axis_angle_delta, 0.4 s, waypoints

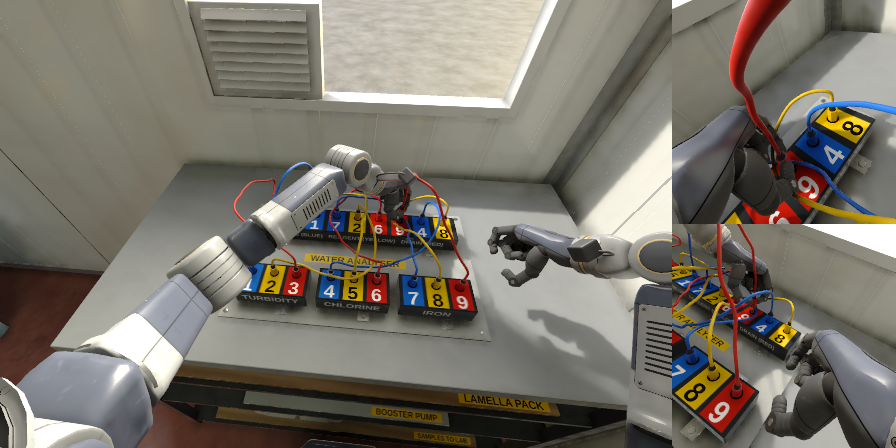R 478 -272 905, -1 41 -91, 97 23 10, 20, tips 17 22 106, 17 72 107, 7 43 74, -10 41 66, -22 39 60. L 639 -106 867, -13 -32 -94, -88 47 -4, 2, tips 19 -34 107, 18 -57 109, 7 -45 63, -10 -43 56, -22 -42 51. Base. Camera 113 6 1387, 68 6 -73, 9 -100 0

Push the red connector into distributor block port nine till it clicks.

right position: 3.6 2.8 -0.4; rotation: 0.63 -0.59 0.51 25.8; gripper: 2.0; thumb: 0.0 -0.1 0.0; index: 0.0 0.0 0.0; middle: 0.0 0.1 -0.1; ring: 0.0 0.0 0.0; little: 0.0 0.0 0.0
left position: 0.0 0.0 0.0; gripper: 0.0; thumb: 0.3 -2.7 -2.0; index: 0.7 2.7 -2.2; ring: 0.0 0.0 0.0; little: 0.1 0.1 0.1
base: 0.0 0.0 0.0
